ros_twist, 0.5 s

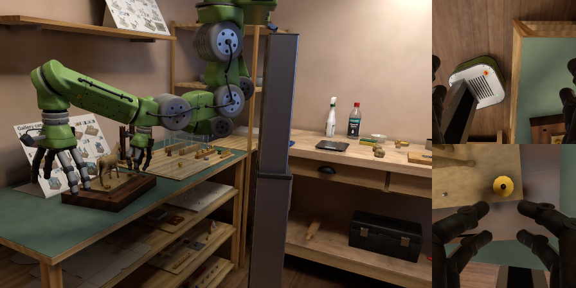R 420 -110 917, 15 5 -99, -29 -95 -9, 28, tips 19 -22 147, 18 22 147, -18 22 147, -18 -22 147. L 439 449 1046, 0 0 -100, 92 -39 0, 126, tips 18 74 147, 18 -74 147, -18 -74 147, -18 74 147. Base. Camera -18 1244 1356, 8 -97 -23, -99 -10 4

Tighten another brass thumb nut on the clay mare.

right_twist: {linear: {x: 0.025, y: -0.005, z: -0.015}, angular: {x: 0.00, y: 0.00, z: -0.10}}
right_gripper: {position: 0.028}
right_thumb: {thumb_x: 0.000, thumb_y: 0.000, thumb_z: 0.000}
right_index: {index_x: 0.000, index_y: 0.000, index_z: 0.000}
right_middle: {middle_x: 0.000, middle_y: 0.000, middle_z: 0.000}
right_ring: {ring_x: 0.000, ring_y: 0.000, ring_z: 0.000}
left_twist: {linear: {x: 0.001, y: 0.000, z: 0.000}, angular: {x: 0.00, y: 0.00, z: 0.00}}
left_gripper: {position: 0.126}
left_thumb: {thumb_x: 0.000, thumb_y: 0.000, thumb_z: 0.000}
left_index: {index_x: 0.000, index_y: 0.000, index_z: 0.000}
left_middle: {middle_x: 0.000, middle_y: 0.000, middle_z: 0.000}
left_ring: {ring_x: 0.000, ring_y: 0.000, ring_z: 0.000}
cmd_vel: {linear: {x: 0.000, y: 0.000}, angular: {z: 0.000}}
